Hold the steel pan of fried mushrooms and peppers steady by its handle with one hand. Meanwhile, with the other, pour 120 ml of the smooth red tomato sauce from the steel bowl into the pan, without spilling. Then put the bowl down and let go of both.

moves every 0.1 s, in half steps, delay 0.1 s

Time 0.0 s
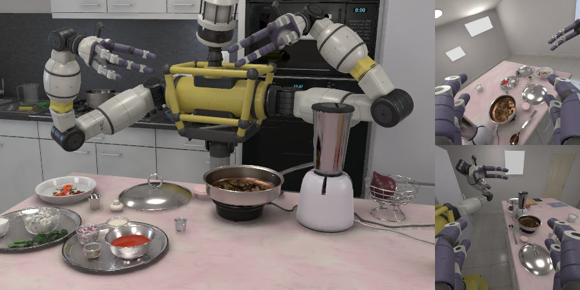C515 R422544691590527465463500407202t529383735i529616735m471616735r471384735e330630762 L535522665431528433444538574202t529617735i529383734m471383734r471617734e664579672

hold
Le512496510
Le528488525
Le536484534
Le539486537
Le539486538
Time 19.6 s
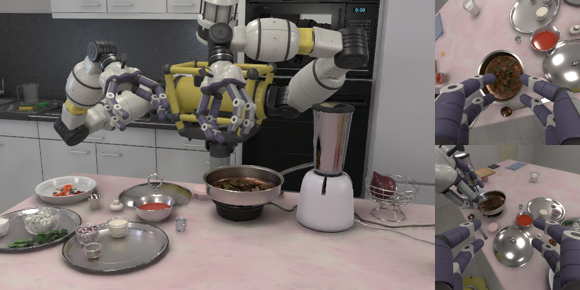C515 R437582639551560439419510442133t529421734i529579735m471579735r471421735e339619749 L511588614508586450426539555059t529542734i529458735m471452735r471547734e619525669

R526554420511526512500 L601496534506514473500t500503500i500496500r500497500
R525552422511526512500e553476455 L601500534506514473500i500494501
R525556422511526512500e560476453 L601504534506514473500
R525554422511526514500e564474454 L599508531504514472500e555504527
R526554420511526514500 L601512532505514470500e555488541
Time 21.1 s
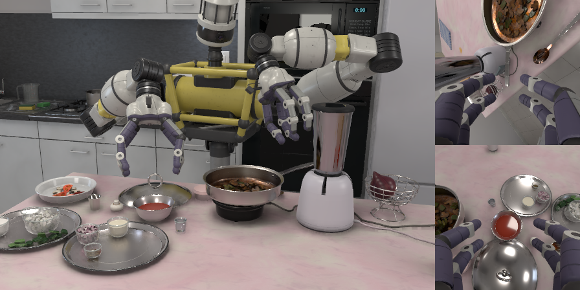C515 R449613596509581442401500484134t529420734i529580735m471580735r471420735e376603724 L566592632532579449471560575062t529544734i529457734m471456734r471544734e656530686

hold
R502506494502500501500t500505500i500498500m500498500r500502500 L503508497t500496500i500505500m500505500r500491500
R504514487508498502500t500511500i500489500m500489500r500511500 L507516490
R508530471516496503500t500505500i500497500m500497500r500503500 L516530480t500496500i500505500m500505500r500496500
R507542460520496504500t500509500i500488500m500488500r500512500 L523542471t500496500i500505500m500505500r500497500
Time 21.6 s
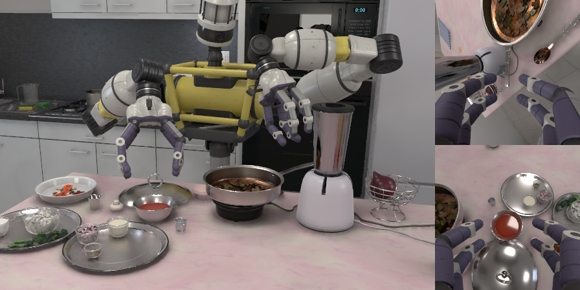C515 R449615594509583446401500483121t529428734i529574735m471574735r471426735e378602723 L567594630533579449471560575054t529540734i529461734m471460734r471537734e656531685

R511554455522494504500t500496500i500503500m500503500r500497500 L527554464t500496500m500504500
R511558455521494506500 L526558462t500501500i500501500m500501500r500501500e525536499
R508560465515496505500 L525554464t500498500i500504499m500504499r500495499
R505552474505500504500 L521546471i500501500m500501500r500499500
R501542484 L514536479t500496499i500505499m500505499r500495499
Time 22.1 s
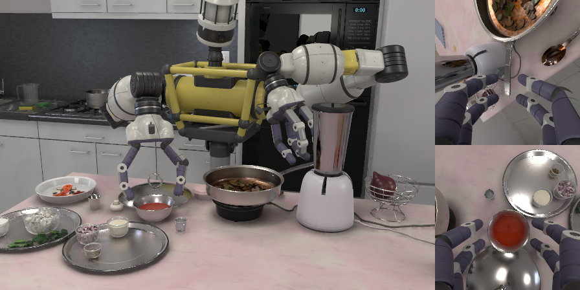C515 R452631584510593465403501477125t529425734i529575735m471575735r471424735e398592717 L574609621533580450471559575046t529537734i529465734m471465734r471535734e661540684

R501532490 L509526482t500493498i500510497m500510497r500491497
R502526494498500501500 L508520486t500499500i500502500m500502500r500498500
R500520494 L507516492t500502501i500496501m500496501r500504501
R501512496 L504508495i500493502r500506502
L501502498m500496501
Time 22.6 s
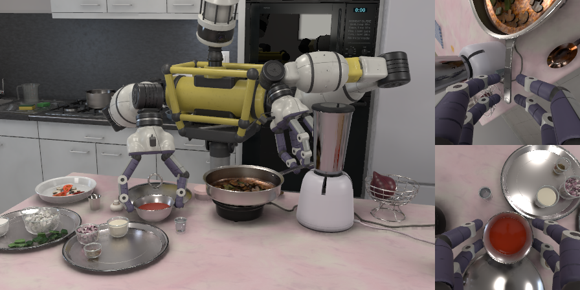C515 R452639582508593464402500478126t529425734i529576735m471576735r471424735e401595716 L576615617533580449471560575041t529534734i529468734m471468734r471532734e664545683

hold
hold
Rt500507500i500495500m500495500r500505500 L500500500t500496500i500504500m500504500r500496500
Rt500513500i500489500m500489500r500511500
Rt500512500i500489500m500489500r500511500 Lt500496500i500504500m500504500
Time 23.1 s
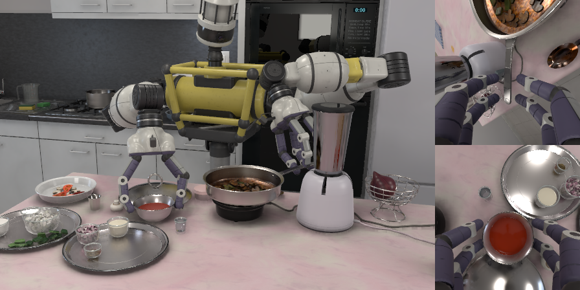C515 R452639582508593463402500478120t529429734i529574735m471574735r471426735e401596716 L576615617533580449471560575040t529533734i529467734m471467734r471532734e665546683

Rt500505500i500488500m500488500r500512500 Lt500496500i500504500m500504500r500496500
Rt500501500i500497500m500499500r500501500 Lt500496500i500504500m500504500
Rt500505499i500492499m500495499r500505499 Lt500496500i500504500m500504500r500496500
Rt500511499i500487499m500491499r500509499 Lt500496500i500504500m500504500r500496500
Rt500511499i500486499m500489499r500511499 Lt500496500i500504500m500504500
Rt500514499i500483498m500487499r500512499 Lt500496500i500504500m500504500r500496500
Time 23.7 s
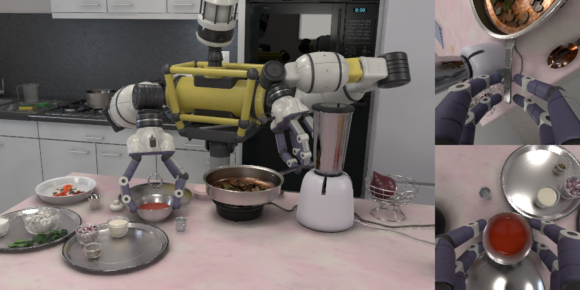C515 R452639582508593463402500478106t529435734i529567735m471562734r471438734e401596716 L576615617533580449471560575028t529527734i529473734m471473734r471527734e665546683

Ri500482498 Lt500496500i500504500m500504500
Lt500496500i500504500m500504500r500496500
Lt500496500i500504500m500504500r500496500
Lt500501500i500499500m500504500r500501500
Lt500499499i500502499m500502499r500499499
Lt500495498i500508497m500507497r500493497
Lt500490496i500513495m500512495r500487495
Lt500490496i500514495m500513495r500485495
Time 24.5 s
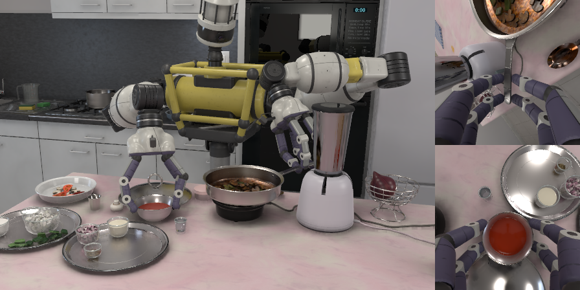C515 R452639582508593463402500478104t530436734i529566735m471561734r471441734e401596716 L576615617533579449471560575015t529520734i529480734m471481734r471521734e665546683

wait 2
R499494502
R499490502
R499482504
R499476504
R498472506e505492497
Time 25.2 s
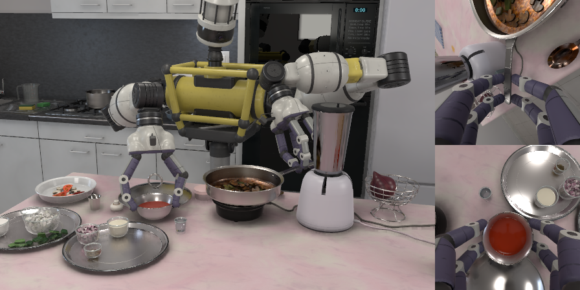C515 R452637582508593463402500478104t530436734i529566735m471561734r471441734e400595716 L576616617533579449471560575014t529520734i529480734m471481734r471521734e664546683

R498472506e504494499
R499482504e500490500
R499488502
hold
R502498501
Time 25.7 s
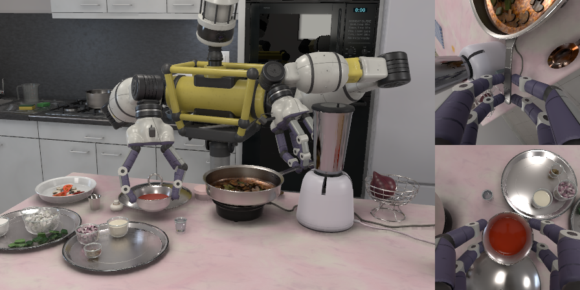C515 R452631583508593463402500478104t530436734i529566735m471561734r471441734e400593716 L576615617533579448471560575014t529520734i529480734m471481734r471521734e664545683

hold
hold
hold
Re489486503
Re482470503 Le501502502
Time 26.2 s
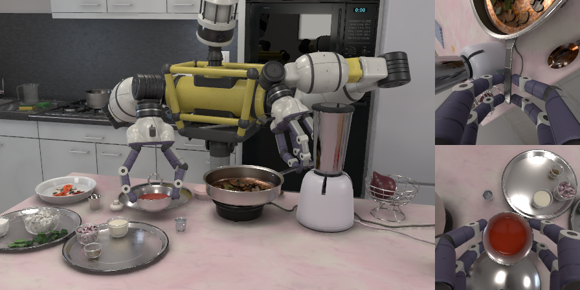C515 R452631583508593463402500478104t530436734i529566735m471561734r471441734e401592716 L576616617533579449471560575014t529520734i529480734m471481734r471521734e664545683

Re480462505 Le503500503
Re482460505
Re484462506
Re483456508
Re485458508
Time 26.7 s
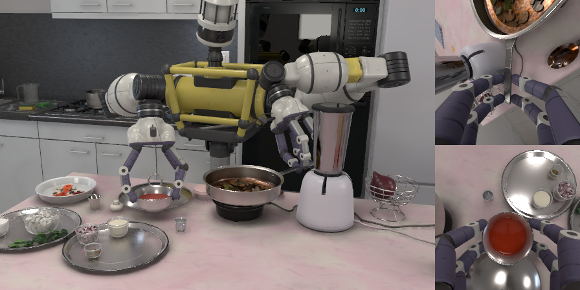C515 R452631583507593463402499478104t530436734i529566735m471561734r471441734e397583717 L576616617533579448471560575014t529520734i529480734m471481734r471521734e664545683

Re490460507
Re494458507
Re496458507
Re498458508
R498492501
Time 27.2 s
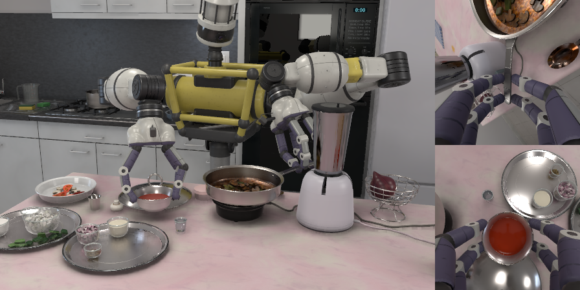C515 R452631583508593463402500478104t530436734i529566735m471561734r471441734e394572719 L576616617533579448471560574014t529520734i529480734m471481734r471521734e664545683

R499484504
R503472505499498498500
R505458506498496499500e496476507
R510444507496494499500e496468507
R520434510496494499500
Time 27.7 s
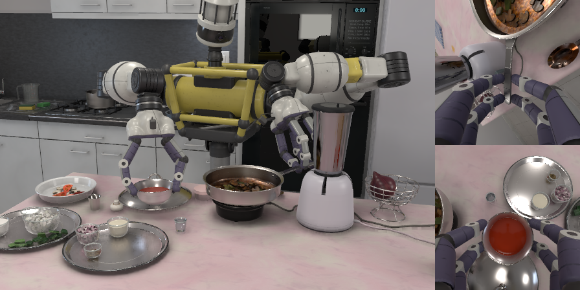C515 R453624584509592462403500476104t530436734i529566735m471561734r471441734e393566720 L576616617533579449471560575014t529520734i529480734m471481734r471521734e664545684

R531428513494492498500
R542430512492490498500
R553436511493490496500
R563446512493488496500
R571456513493486496500
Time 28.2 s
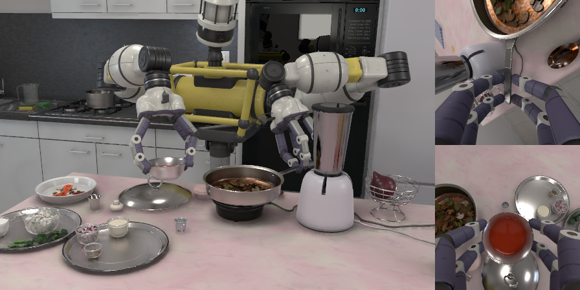C515 R464606587515589457405500468104t530436734i529566735m471561734r471441734e393557723 L576616617533579449471560575014t529520734i529480734m471481734r471521734e664545683

R575466514490488497500
R580478513491488495500
R580490513493488496500
R582496512493490496500
R586498513491490495500
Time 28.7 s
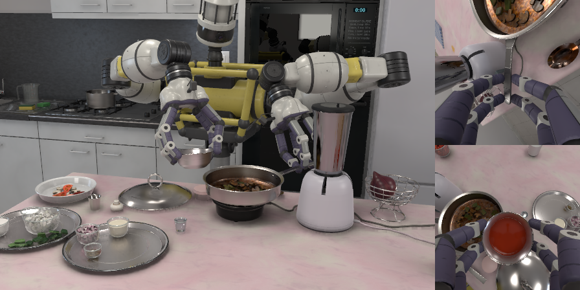C515 R485600590522585453409500458104t530436734i529566735m471561734r471441734e398555722 L576616617533579449471560575014t529520734i529480734m471481734r471521734e664545683

R582502512492490493500
R583506510493490494500
R579512509495490496500t500514498i500481498m500486498r500512498
R577514508495490496500
R561516505495492496500
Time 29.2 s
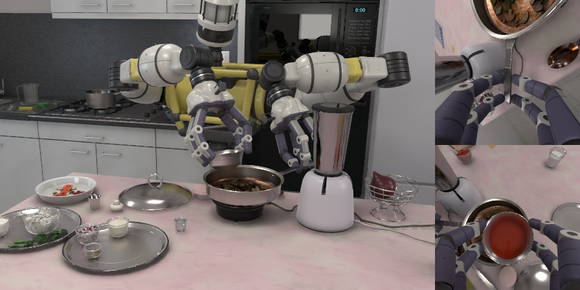C515 R509601593529582450414500450104t530437734i529566735m471561734r471441734e406557720 L576616617533579449471560575014t529520734i529480734m471481734r471521734e664545683

R549514502497494497500
R535510502499496498500
R522506502499498498500
R510504501499498498500
hold
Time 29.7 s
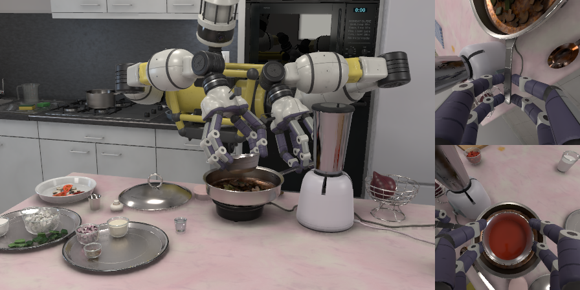C515 R520605594532580450416500446104t530437734i529566735m471561734r471441734e412559719 L576616617533579449471560575014t529520734i529480734m471481734r471521734e664545683

hold
hold
R497506503497500497500
R498512506491500495500
R496512505489500495500
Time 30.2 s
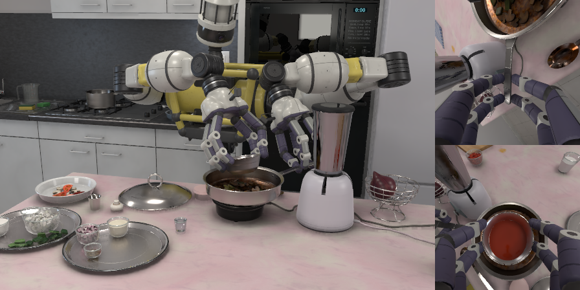C515 R520606594533579448416500446104t530437734i529566735m471561734r471441734e410560719 L576616617533579448471560575014t529520734i529480734m471481734r471521734e664545683

R498508506492498493500
R496506505493498494500
R494506505493500494500
R496506505493500494500
R498508508493498494500
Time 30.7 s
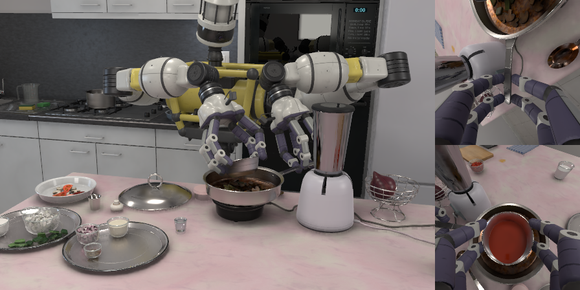C515 R519608595537572441416500446104t530437734i529566735m471561734r471441734e400563720 L576616617533579448471560575014t529520734i529480734m471481734r471521734e665545684

R496508507492498493500
R496506507492500493500
R497502503495500496500
R499498502499498498500
R499498502499498498500
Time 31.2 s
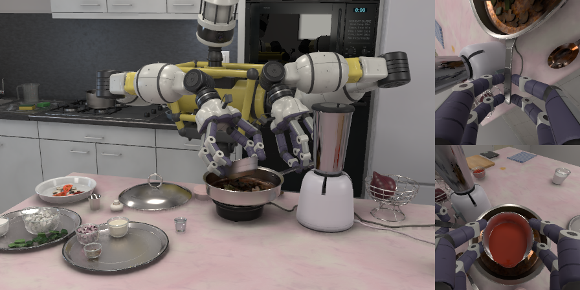C515 R519609596540566436416500446104t530437734i529566735m471561734r471441734e392566721 L576616617533579448471560575014t529520734i529480734m471481734r471521734e665545683

hold
R499498502498500499500
R499496502496500499500
R499498502496500499500
R498498501497500497500
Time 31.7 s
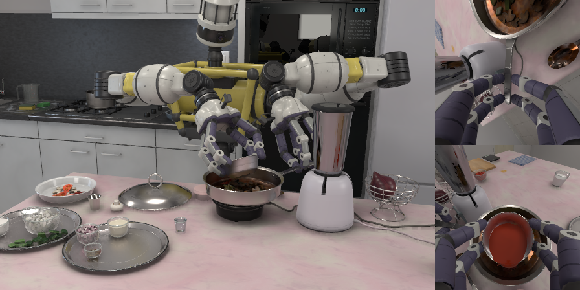C515 R519609596542563435416500446104t530437734i529566735m471561734r471441734e390567721 L576616617533579448471560575014t529520734i529480734m471481734r471521734e664545683

hold
R499498502497500497500
hold
R499498502496500499500
R499496502
